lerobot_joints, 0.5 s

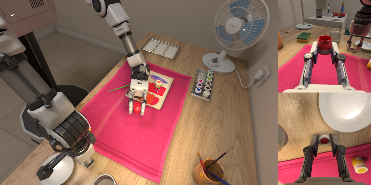R joints 110 11 76 -7 -34 -80, 632 -340 768, 0 0 -100, -97 26 0, 28. L joints 89 -18 49 120 -67 33, 718 -139 868, 34 -94 0, -94 -34 0, 27. Torso joints 620. Camera 819 -437 1301, -22 64 -74, 91 41 9
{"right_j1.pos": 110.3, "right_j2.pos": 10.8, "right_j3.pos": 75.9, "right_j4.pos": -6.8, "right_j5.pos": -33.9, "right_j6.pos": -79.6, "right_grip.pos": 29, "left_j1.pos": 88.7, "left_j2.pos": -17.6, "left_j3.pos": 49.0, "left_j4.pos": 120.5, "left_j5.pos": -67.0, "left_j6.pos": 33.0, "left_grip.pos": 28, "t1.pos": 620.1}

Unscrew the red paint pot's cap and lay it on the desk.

{"right_j1.pos": 110.2, "right_j2.pos": 10.7, "right_j3.pos": 75.8, "right_j4.pos": -6.5, "right_j5.pos": -34.0, "right_j6.pos": -79.9, "right_grip.pos": 50, "left_j1.pos": 88.6, "left_j2.pos": -17.6, "left_j3.pos": 48.9, "left_j4.pos": 120.4, "left_j5.pos": -66.9, "left_j6.pos": 33.0, "left_grip.pos": 18, "t1.pos": 620.1}
